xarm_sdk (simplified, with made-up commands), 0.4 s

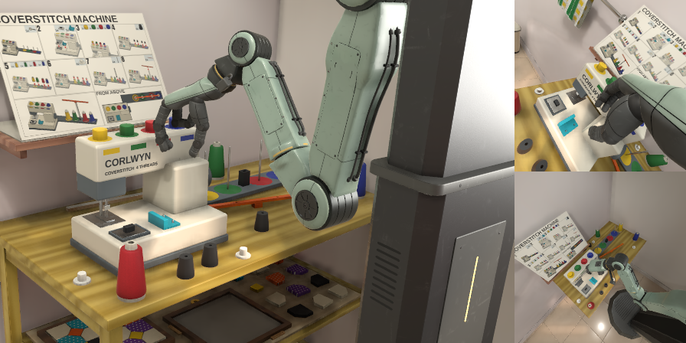R 482 112 254, 8 4 -100, 82 56 9, 45, tips 19 24 149, 31 88 150, 8 88 150, -13 49 79. Base. Camera -598 759 615, 74 -60 -31, -61 -79 6
arm.set_servo_cartesian([481.5, 111.5, 254.2, 174.9, 0.9, 124.3])
arm.set_gripper_position(330)
arm.move_thumb(19.3, 24.0, 148.7)
arm.move_index(30.8, 88.0, 150.0)
arm.move_middle(7.9, 87.7, 150.3)
arm.move_ring(-13.3, 48.8, 79.1)
base.move(0.0, 0.0, 0.0)

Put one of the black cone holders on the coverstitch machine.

arm.set_servo_cartesian([449.6, 124.2, 195.4, 176.9, 0.4, 141.8])
arm.set_gripper_position(332)
arm.move_thumb(19.3, 24.5, 148.6)
arm.move_index(30.7, 87.2, 150.0)
arm.move_ring(-13.3, 48.8, 78.8)
base.move(-0.2, 0.0, 0.0)
